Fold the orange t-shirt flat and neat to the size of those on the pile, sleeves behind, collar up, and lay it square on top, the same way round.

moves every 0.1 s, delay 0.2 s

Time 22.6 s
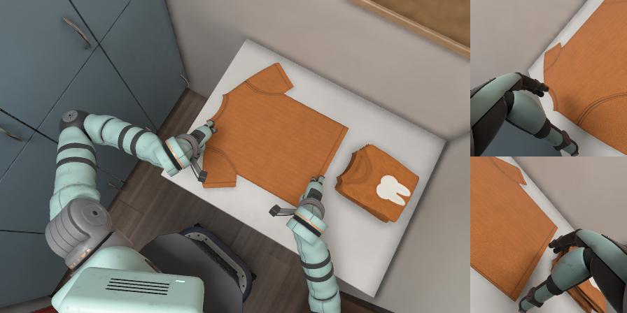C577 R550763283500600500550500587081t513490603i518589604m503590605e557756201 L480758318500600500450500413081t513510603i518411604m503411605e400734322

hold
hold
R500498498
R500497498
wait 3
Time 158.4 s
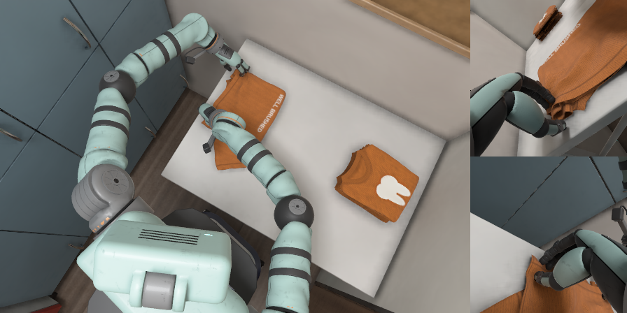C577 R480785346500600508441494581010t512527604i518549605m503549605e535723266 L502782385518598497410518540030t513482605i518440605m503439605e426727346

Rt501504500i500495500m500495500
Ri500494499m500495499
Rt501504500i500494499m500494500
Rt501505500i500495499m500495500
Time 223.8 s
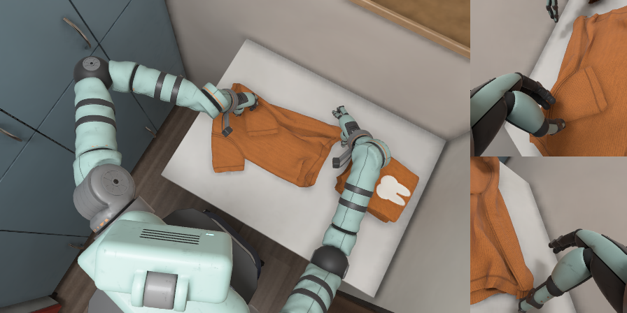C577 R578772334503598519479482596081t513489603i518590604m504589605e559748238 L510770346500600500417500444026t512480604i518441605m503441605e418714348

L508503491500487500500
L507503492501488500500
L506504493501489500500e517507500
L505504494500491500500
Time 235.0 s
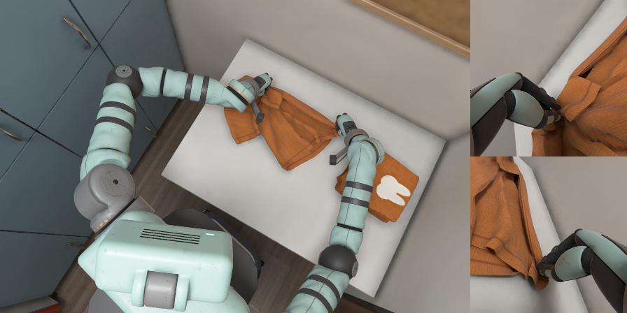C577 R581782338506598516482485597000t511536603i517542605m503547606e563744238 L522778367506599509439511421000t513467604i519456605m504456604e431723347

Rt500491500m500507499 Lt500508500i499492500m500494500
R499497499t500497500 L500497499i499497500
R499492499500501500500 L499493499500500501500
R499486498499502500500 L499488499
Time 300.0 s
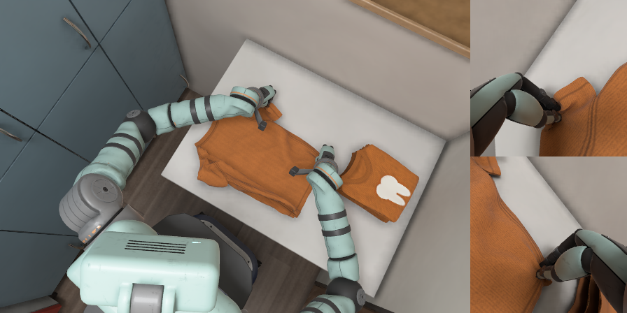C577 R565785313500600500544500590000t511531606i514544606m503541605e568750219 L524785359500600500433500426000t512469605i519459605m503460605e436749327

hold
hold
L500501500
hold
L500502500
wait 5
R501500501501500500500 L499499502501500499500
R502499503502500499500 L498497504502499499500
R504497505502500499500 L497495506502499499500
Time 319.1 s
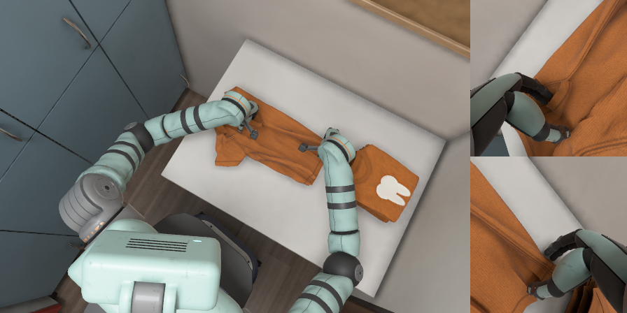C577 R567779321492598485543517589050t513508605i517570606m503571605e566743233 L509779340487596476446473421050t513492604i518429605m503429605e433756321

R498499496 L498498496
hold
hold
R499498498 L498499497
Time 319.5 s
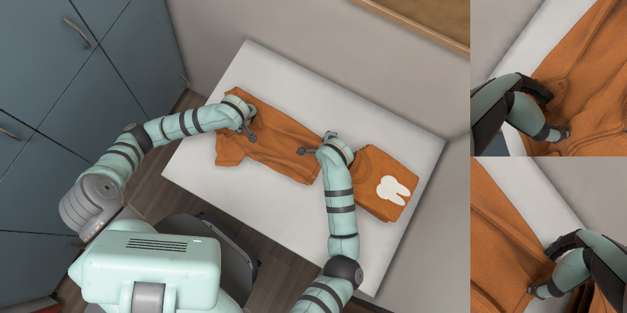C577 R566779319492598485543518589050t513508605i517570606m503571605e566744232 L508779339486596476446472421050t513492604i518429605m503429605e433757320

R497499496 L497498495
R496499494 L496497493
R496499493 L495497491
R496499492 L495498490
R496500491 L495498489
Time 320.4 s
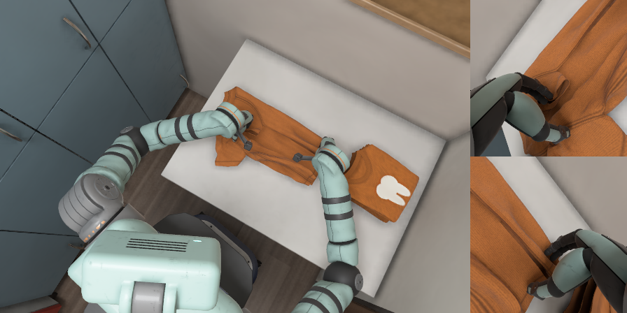C577 R563779314492598485543517589050t513508605i517570606m503571605e566747228 L504778332486596476446472420050t513492604i518429605m503429605e429759318

R496494494503500499500 L495494491502500499500
R497492495503500499500 L496492493502500499500
R498492496502500499500 L496491494502500498500
R498492496501500499500 L497491496502500498500
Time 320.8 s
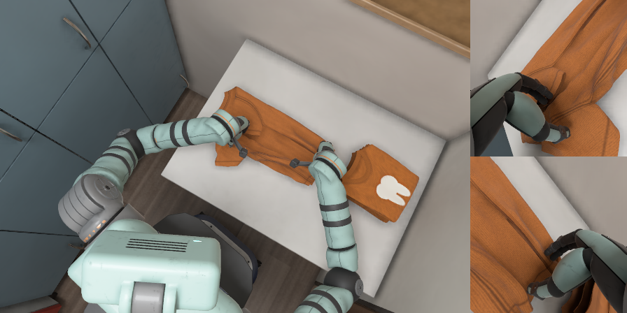C577 R561778312493599488543514589050t513508605i517570606m503571605e567749224 L502777328487597479446475420050t513492604i518429605m503429605e427760317

R499492497501500499500 L498492497502500499500
R499493498501500499500 L498493498
R499495499 L498495498501500500500
hold
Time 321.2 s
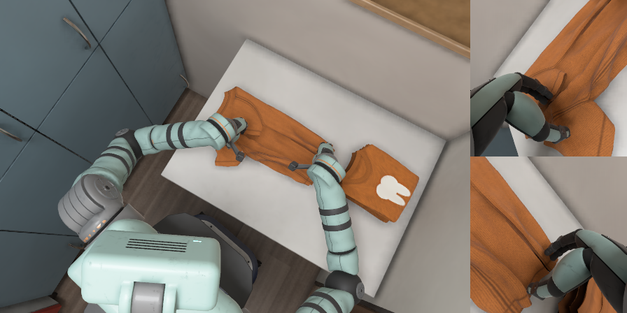C577 R561775311495599490544511589050t513508605i517570606m503571605e568749223 L501774327489598481445479419050t513492604i518429605m503429605e426759317

hold
hold
B496499500
L500498499 B485497500
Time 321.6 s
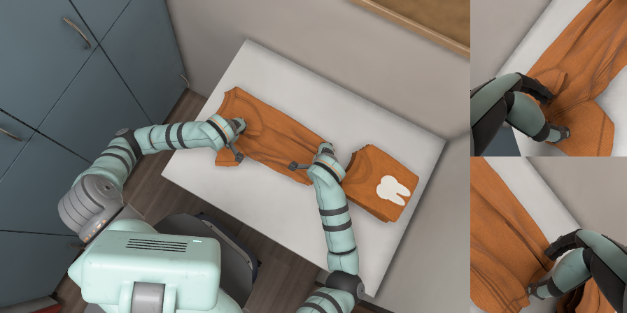C577 R561774311495599490544511589050t513508605i517570606m503571605e568748224 L501773327489598482445479419050t513492604i518429605m503429605e426759317

R499497497501500500500 B473496500
R497495494 B471495499
B480496499
hold
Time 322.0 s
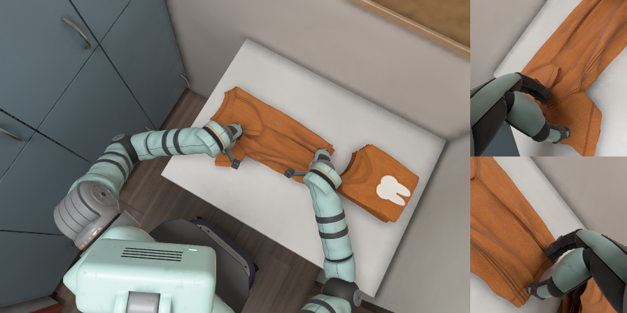C577 R556774302495599491544510589050t513508605i517570606m503571605e563749215 L496773318490598482445479419050t513492604i518429605m503429605e421759309

hold
hold
hold
hold
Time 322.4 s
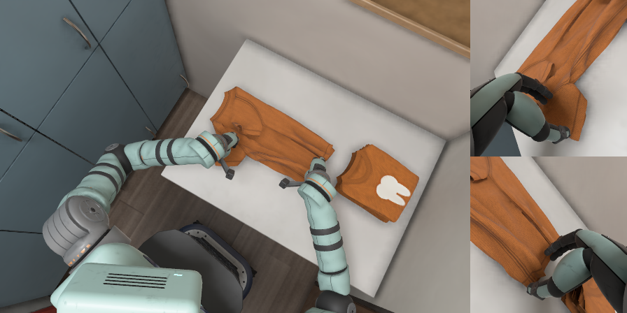C577 R556775301494599491544511589050t513508605i517570606m503571605e562749213 L496774318489598482445479419050t513492604i518429605m503429605e421759308

hold
hold
hold
hold
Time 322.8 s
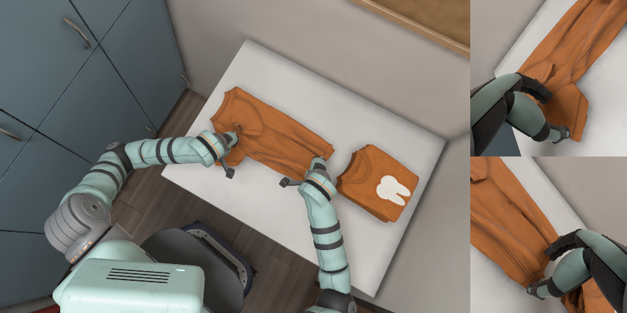C577 R555774300495599491544510589050t513508605i517570606m503571605e562749213 L495773316490598482445479419050t513492604i518429605m503429605e421759308

R500499500
R499498498 L498498498501499500500t500493500i500505500m500506500
L497499497502498499500t500488500i500511500m500511500
R498498498 L497501497504496498500t500495500i500506500m500506500
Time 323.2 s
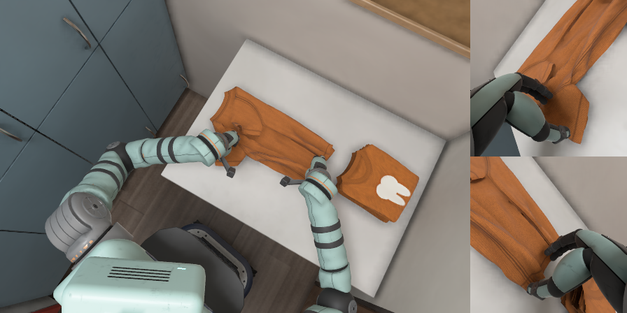C577 R555775301495599491544511589050t513508605i517570606m503571605e562749213 L495773317489598482445479419048t513491604i518430605m503430605e421759308

R498499498501500500500 L496503497505495498500t500495500i500503500m500501500
R498500497501500499500 L496504496506494498500t499500500i500502500m500502500
R498500497501500499500 L497504496507493497500t500497500i500505500m500504500
R498499497 L497505496506494497500t500501500i500501500m500501500
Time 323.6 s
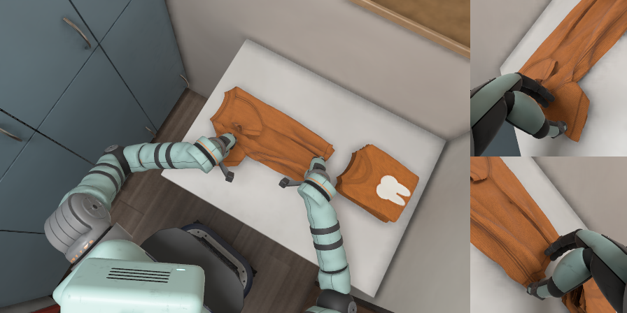C577 R555775300495600492544509589050t513508605i517570606m503571605e562749212 L494775316494599489451487414034t513484604i518437605m503437605e418761305

R498499497501500500500 L498506497505495498500t501493499i500505499m500502499
R498499498 L498507498504497498500t500498500i500501500m500502500
R498499498501500499500 L499507498503498498500t500497500i500503500m500502500
R498499498 L499506498503499498500t500492499i500506499m500504500
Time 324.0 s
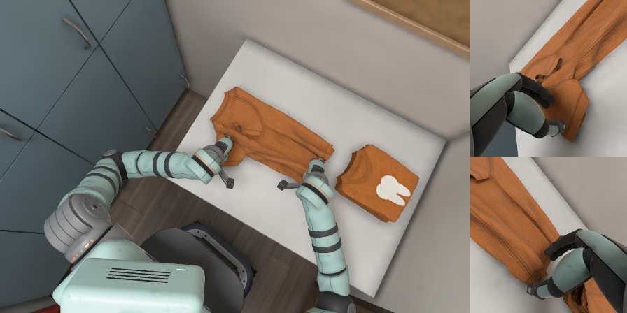C577 R554775299496600493544508590050t513508605i517570606m503571605e562750211 L493778315498600496458496410027t513480604i518442605m503440605e416763303

R499499498 L499505498503499499500t500498500i500502500m500501500
R499499498 L499503499t500501500i500498500
hold
Lm500499500
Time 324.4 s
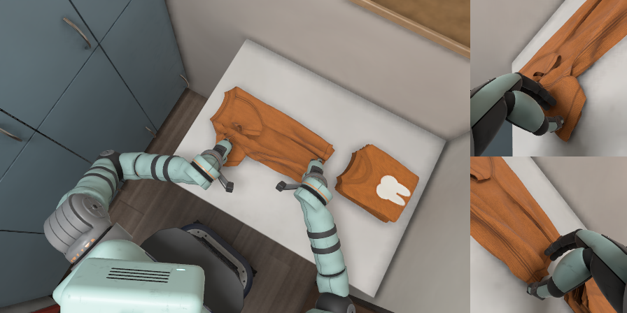C577 R554775299496600494544507590050t513508605i517570606m503571605e562750211 L493781315500600500459500409021t513477604i518444605m503442605e414763303

hold
hold
L500502499
L500505499
L500506500
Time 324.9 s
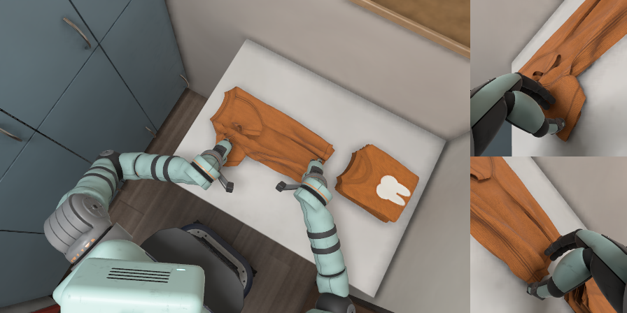C577 R554775299496600494544507590050t513508605i517570606m503571605e562750211 L493781315500600500459500409026t513479604i518441605m503441605e413763303

L500505500
hold
hold
hold
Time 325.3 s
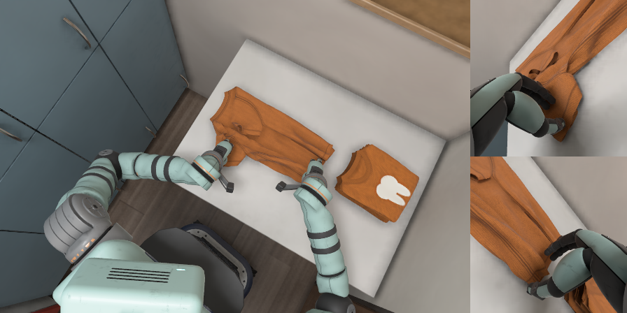C577 R554775299496600494544507590050t513508605i517570606m503571605e562750211 L493784315499600500459500409026t513480604i518441605m503441605e413763303

L500499499
L500500499
L499501499
L499501499
hold
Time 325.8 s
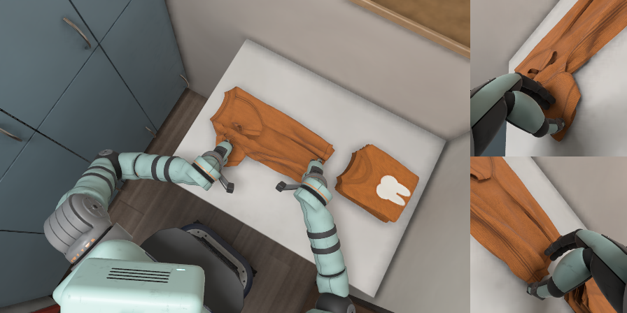C577 R554775299496600494544507590050t513508605i517570606m503571605e562750211 L493785315500600500459500409026t513479604i518441605m503441605e412763303

L500501499
hold
Lt500501501
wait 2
Lt500495500i500504500m500504500
hold
L499501500t500495500i500504500m500504500
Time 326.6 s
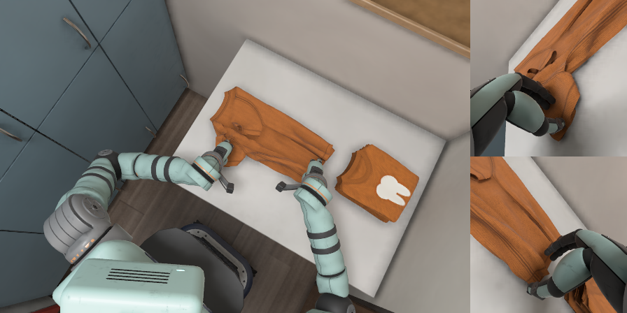C577 R554775299496600494544507590050t513508605i517570606m503571605e562750211 L493785315500600500459500409025t512479605i518441605m503442605e412763303

Lt500495500i500504500m500504500
Lt500495500i500504500m500504500
Lt500495500i500504500m500504500
Lt500495500i500505500m500504500
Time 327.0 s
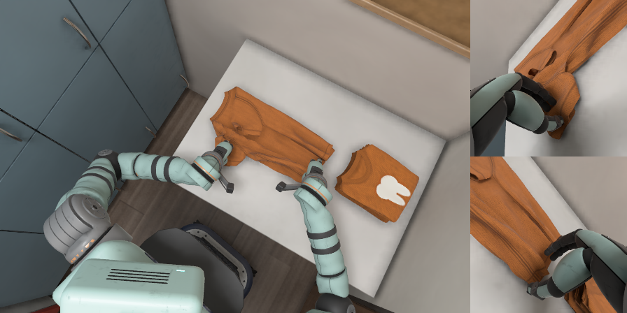C577 R554775299496600494544507590050t513508605i517570606m503571605e562750211 L493785315500600500459500409016t512474605i518446605m503447605e412762303

Lt500495500i500505500m500504500
Lt500494500i500505500m500504500
Lt501494500i500505500m500505500
Lt501494499i500505500m500505500
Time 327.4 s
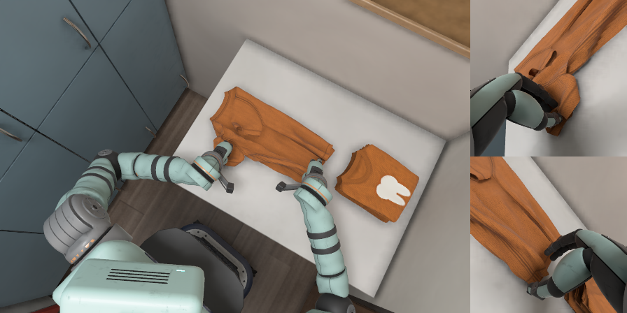C577 R554775299496600494544507590050t513508605i517570606m503571605e562750211 L493785315500600500459500409006t512470605i518451605m503451605e412762303

Lt501493499i500506499m500505500
L500501499t500498499i500506499m500506500
Li500507498m500506499
L499501499m500507499
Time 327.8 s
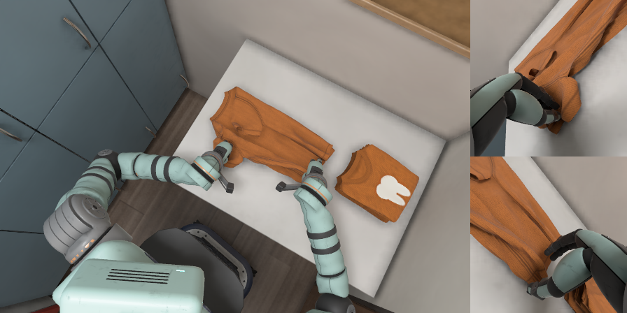C577 R554775299496600494544507590050t513508605i517570606m503571605e562750211 L493785315500600500459500409000t512468606i518455606m503455606e412763303

L499501499t501489497i499505498m501503498
Lt502482494i498507497m501504497
Lt502477492i498510495m501505496
hold
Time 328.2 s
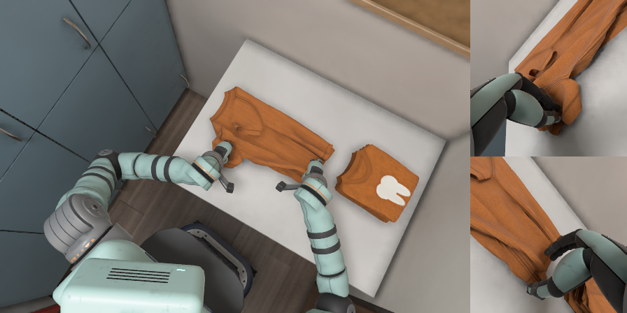C577 R554775299496600494544507590050t513508605i517570606m503571605e562750211 L493785315500600500459500409000t512469605i518458605m503458606e412763303

hold
hold
Lt503480492i498510496
hold
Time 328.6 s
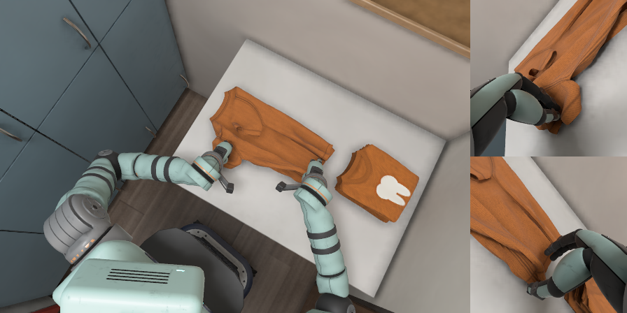C577 R554775299496600494544507590050t513508605i517570606m503571605e562750211 L493785315500600500459500409000t512467605i518459605m503457606e412763303

hold
hold
hold
hold
L499501500
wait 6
L499498499
L498497498
L497495498
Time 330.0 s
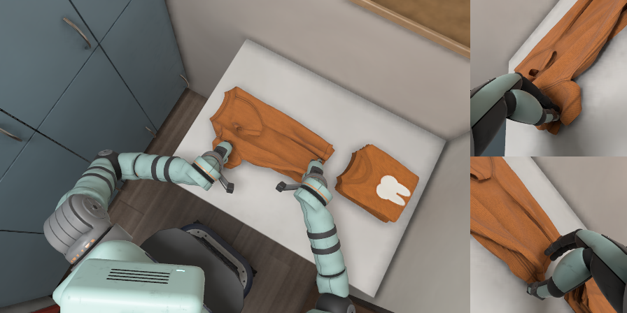C577 R554775299496600494544507590050t513508605i517570606m503571605e562750211 L493785315499600500459500409000t511467605i517459605m503457606e412763303

L497492497
L496492495
L496493495500501500500
L495493495
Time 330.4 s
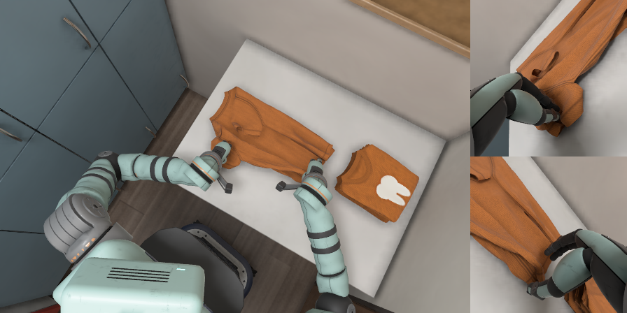C577 R554775299496600494544507590050t513508605i517570606m503571605e562750211 L492783314500600500459500409000t511467605i516459605m503457606e412763302

L495494494500501500500
L495495493
L495496493500501500500
L496497493500501500500
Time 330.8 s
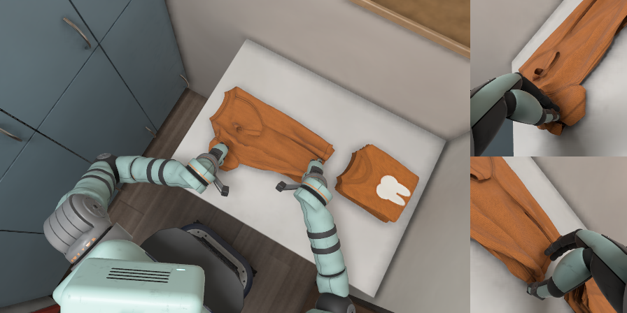C577 R554775299496600494544507590050t513508605i517570606m503571605e562750211 L490780312500600500458500409000t511467605i516458605m503457606e411764300

L496498494500501500500
hold
hold
L500498499
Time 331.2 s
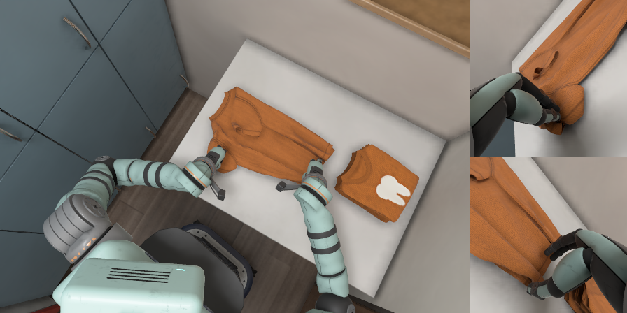C577 R554775299496600494544507590050t513508605i517570606m503571605e562750211 L488780310500600500456500410000t511467605i516458605m503457606e410765299

hold
hold
hold
L498499498
L497499496
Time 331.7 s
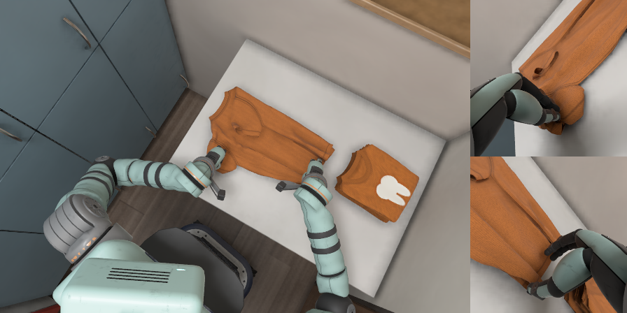C577 R554775299496600494544507590050t513508605i517570606m503571605e562750211 L488780310500600500456500410000t511467605i516458605m503457606e410765299

L496499495
L496499495e496499501
L495499495
L495499494
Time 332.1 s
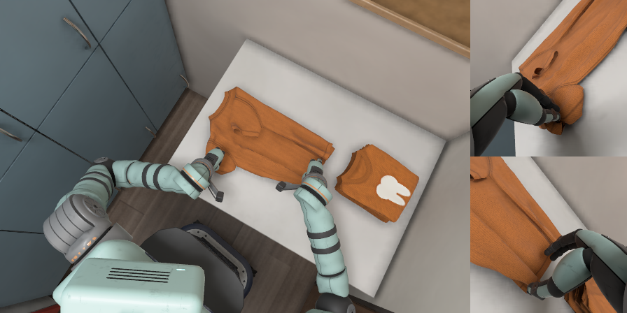C577 R554775299496600494544507590050t513508605i517570606m503571605e562750211 L487780308500600500456500410000t511467605i516458605m503457606e409765298

L496499495
L497498496
L498499497
L499499498
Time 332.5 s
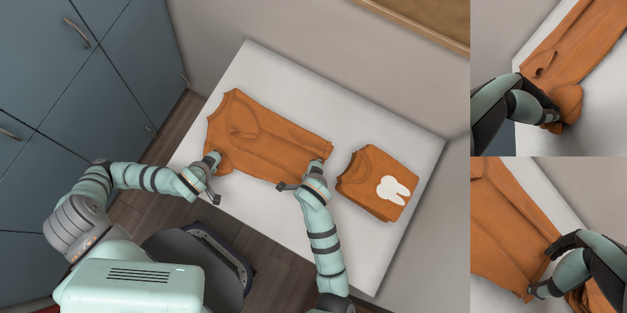C577 R554775299496600494544507590050t513508605i517570606m503571605e562750211 L485780307500600500456500410000t511467605i516458605m503457606e407766297

hold
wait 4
R499498498501500500500 L500495501
R499498498502500499500 L501492502
R498498497502500499500 L502490502
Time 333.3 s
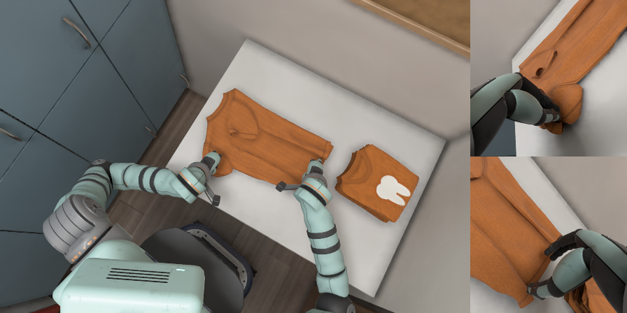C577 R553775299496600494544507590050t513508605i517570606m503571605e562751210 L485780307500600500456500410000t511467605i516458605m503457606e407766297

R498498497502500499500 L503488503499500500500
R498497497502500499500 L503488505
R497497497502500498500 L503488505500500501500e511500503
R497498496503500498500 L503487506500500501500e513500503
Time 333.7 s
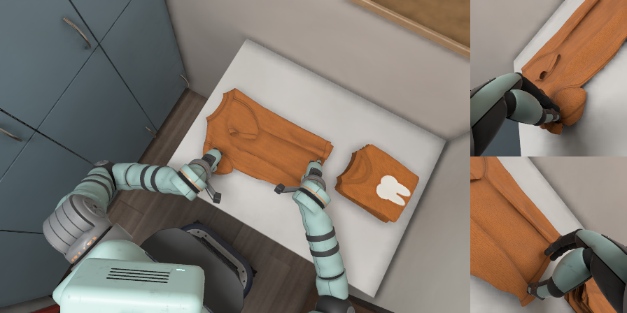C577 R553775298498600497544504590050t513508605i517570606m503571605e561751209 L486776308500600499456499410000t511467605i516458605m503457606e411767296

R497498496503500499500 L504487507499500501500
R497498496503500499500 L505489508
R497498496503500498500 L506490509499500501500
R496498496504500498500 L507490511498500501500
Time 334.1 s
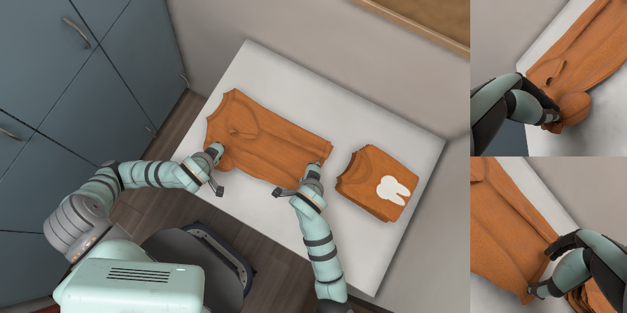C577 R552774297500600501544499590050t513508605i517570606m503571605e561753206 L488771311498600497456497410000t511467605i516458605m503457606e417767296

R496499496504500498500 L508491512497501501500
R497499496504500498500 L508491514497501502500
R497498495504500498500 L509492515497500502500
R497499495504500498500 L510494515497500502500e512491513
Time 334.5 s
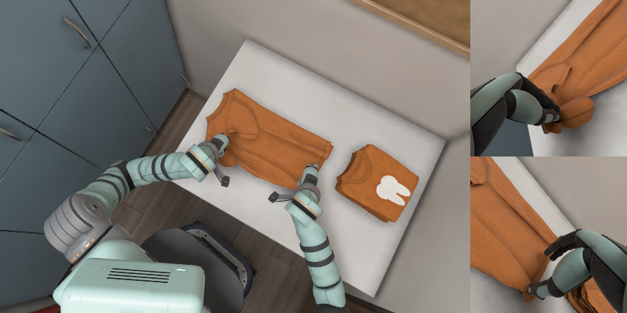C577 R551774296503600507544493590050t513508605i517570606m503571605e561755203 L492768317496600493456492411000t511467605i516458605m503457606e424766297

R497499496504500497500 L510495515497501502500
R496499496504500497500 L509497515497501501500
R496500495503500498500 L508499515497500501500
R497500495504500498500 L508502514497500502500
